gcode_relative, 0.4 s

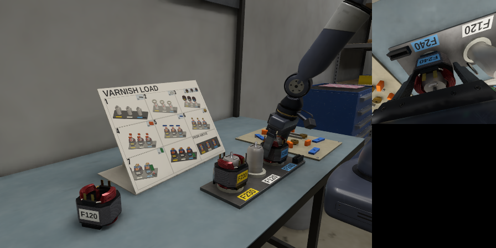R 362 33 48, 26 0 -96, 0 100 0, 96. Base. Camera 4 785 331, 69 -68 -25, -70 -72 0

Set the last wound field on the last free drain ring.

G91 G1 X0.4 Y0.5 Z33.2
